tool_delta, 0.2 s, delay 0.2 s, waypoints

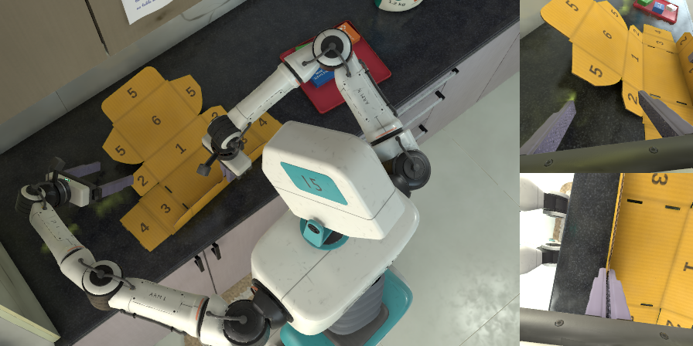R -87 1566 655, -1 100 1, -71 -1 71, 2. L -395 1567 661, 54 64 54, 83 -31 -46, 110. Base. Camera 1619, 0 92 39, 100 0 0

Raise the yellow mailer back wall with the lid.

R500499500501500501498 L524507530500500500500 B500500500
